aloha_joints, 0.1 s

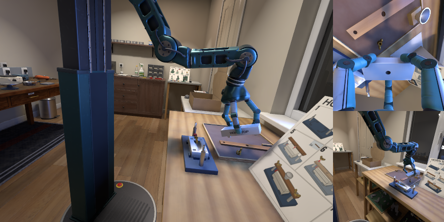R joints 1 26 71 15 -104 46, 564 -17 118, 35 -24 -91, 61 -67 41, 69, tips 0 -41 152, 34 20 152, -42 24 153. Torso joints 815. Base. Camera 463 -604 309, -28 92 -29, 94 32 9
[0.021, 0.459, 1.235, 0.259, -1.822, 0.807, 0.46, 0.000, -0.041, 0.152, 0.034, 0.020, 0.152, -0.042, 0.024, 0.153, 0.815, 0.000, 0.000, 0.000]

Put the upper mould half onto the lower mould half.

[0.082, 0.428, 1.295, 0.346, -1.827, 0.995, 0.36, 0.000, -0.035, 0.151, 0.026, 0.015, 0.150, -0.027, 0.015, 0.150, 0.815, 0.000, 0.000, 0.000]
